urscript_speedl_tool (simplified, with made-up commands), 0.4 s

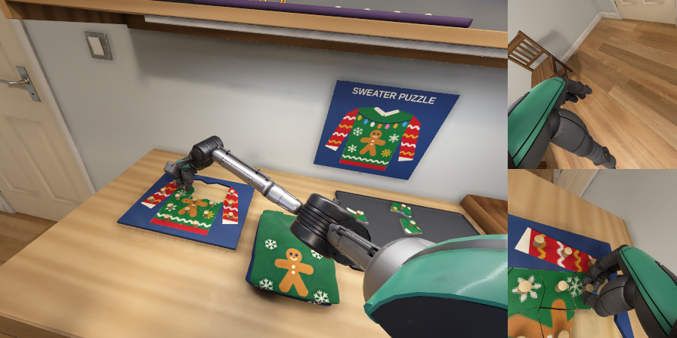R -192 458 551, -3 100 5, -75 -6 66, 5, tips 15 35 124, 24 56 125, 6 55 125, -10 41 62, -21 40 56. L -563 329 -186, 0 100 1, 85 0 -53, 96, tips 15 12 123, 21 -106 124, 4 -106 125, -13 -107 122, -28 -104 102. Base. Head -34 27. Camera 495, 5 56 83, 100 -8 0

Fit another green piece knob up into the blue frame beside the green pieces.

right: speedl(in_tool([0.005, 0.001, 0.003, 0.00, 0.00, 0.00]), a=5)
right: rq_move(235)
right: set_thumb([0.000, -0.013, 0.002])
right: set_index([0.001, 0.009, 0.002])
right: set_middle([0.000, 0.008, 0.002])
right: set_ring([0.000, 0.000, 0.000])
right: set_little([0.000, 0.000, 0.000])
left: speedl(in_tool([0.000, 0.000, 0.000, 0.00, 0.00, 0.00]), a=5)
left: rq_move(0)
left: set_thumb([0.000, 0.000, 0.000])
left: set_index([0.000, 0.000, 0.000])
left: set_middle([0.000, 0.000, 0.000])
left: set_ring([0.000, 0.000, 0.000])
left: set_little([0.000, 0.000, 0.000])
set_base([0.000, 0.000, 0.000])
set_head([0.00, 0.00])
